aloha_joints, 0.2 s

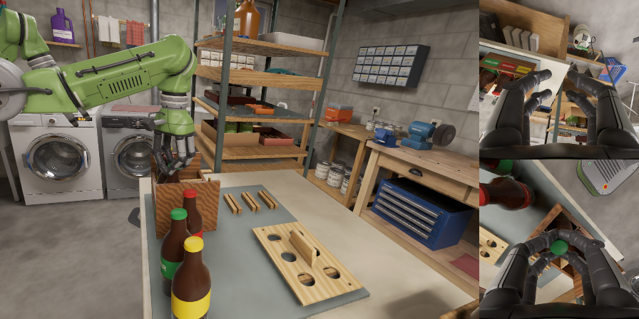R joints -12 14 69 28 123 144 0, 580 -93 185, 0 0 -100, -70 71 0, 0, tips 19 -5 145, 18 5 146, -18 5 146, -18 -6 146. L joints -4 -65 73 127 52 -140 -20, 341 189 240, 44 0 -90, -21 97 -10, 23, tips 19 20 146, 18 -20 147, -18 -20 146, -18 20 146. Torso joints 823. Base. Camera 505 -670 431, 38 86 -34, 93 -36 11
[-0.065, -1.131, 1.274, 2.212, 0.908, -2.441, -0.344, 0.18, 0.019, 0.020, 0.146, 0.018, -0.020, 0.147, -0.018, -0.020, 0.146, -0.018, 0.020, 0.146, -0.204, 0.243, 1.212, 0.480, 2.154, 2.509, 0.002, 0.00, 0.019, -0.005, 0.145, 0.018, 0.005, 0.146, -0.018, 0.005, 0.146, -0.018, -0.006, 0.146, 0.823, 0.000, 0.000, 0.000]

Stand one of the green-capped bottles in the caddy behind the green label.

[-0.066, -1.131, 1.274, 2.211, 0.908, -2.441, -0.343, 0.18, 0.019, 0.020, 0.146, 0.018, -0.019, 0.147, -0.018, -0.020, 0.146, -0.018, 0.020, 0.146, -0.204, 0.245, 1.208, 0.481, 2.155, 2.508, 0.004, 0.00, 0.018, -0.006, 0.143, 0.018, 0.002, 0.142, -0.018, 0.002, 0.142, -0.018, -0.002, 0.142, 0.823, 0.000, 0.000, 0.000]
